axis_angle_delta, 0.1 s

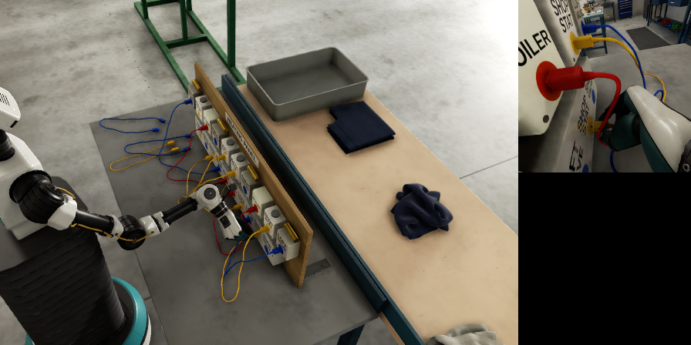R 581 -495 69, 59 -39 -70, -56 -83 0, 1, tips 10 36 123, 17 58 126, 6 45 62, -10 42 56, -22 41 51. Base. Camera -137 -1261 1506, 48 50 -72, 75 -66 4

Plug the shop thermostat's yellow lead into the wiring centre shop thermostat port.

position: 1.2 0.2 -0.1; rotation: 0.03 0.01 -1.00 0.7; gripper: 0.0; thumb: 0.9 3.3 -1.6; index: 0.6 -3.6 -2.0; middle: 0.0 -0.1 0.1; ring: 0.0 0.0 0.0; little: 0.1 0.0 0.1
base: 0.0 0.0 0.0
